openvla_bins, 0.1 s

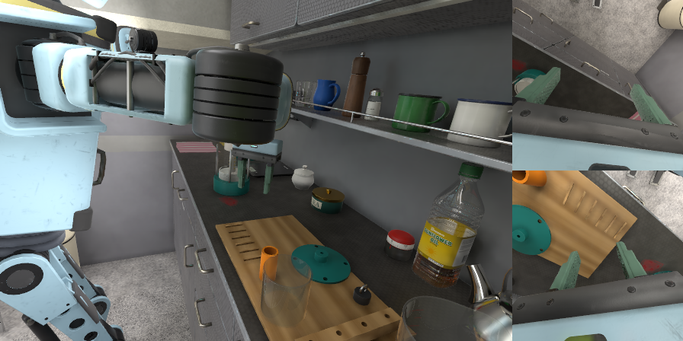R -5 37 668, -8 94 33, -93 -19 32, 57. L -392 -236 953, -8 94 32, -66 -29 70, 110. Base. Camera 402, 8 -94 -32

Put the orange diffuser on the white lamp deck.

133 140 111 129 124 127 133 128 128 128 128 128 128 255 128 128 128
